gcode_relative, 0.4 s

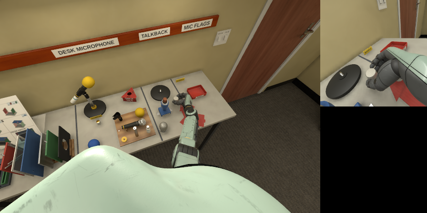R 639 453 34, -7 80 -60, 100 9 0, 40, tips 20 24 149, 31 83 150, 8 83 150, -13 51 69. Base. Head 46 55. Camera 80 52 915, 39 41 -82, 72 -69 0

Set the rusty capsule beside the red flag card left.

G91 G1 X-1.8 Y1.0 Z40.0 A-2.5 B-0.3 C0.3 S49.0
M100 (thumb) -0.3 1.0 0.0
M100 (index) 0.0 5.3 0.0
M100 (middle) 0.0 5.2 0.0
M100 (ring) 0.0 -2.3 8.6
